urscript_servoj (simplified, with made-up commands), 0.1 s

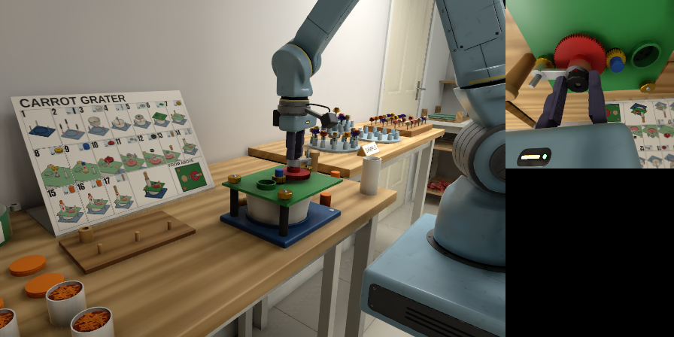R joints -27 16 -17 128 -4 43 -13, 422 82 150, 0 0 -100, -13 99 0, 29. Torso joints 507. Camera -3 691 328, 64 -72 -28, -75 -67 2
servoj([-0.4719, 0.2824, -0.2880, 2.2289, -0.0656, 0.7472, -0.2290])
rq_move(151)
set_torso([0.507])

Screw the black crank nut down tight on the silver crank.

servoj([-0.4806, 0.2840, -0.3023, 2.2279, -0.0589, 0.7486, -0.1835])
rq_move(191)
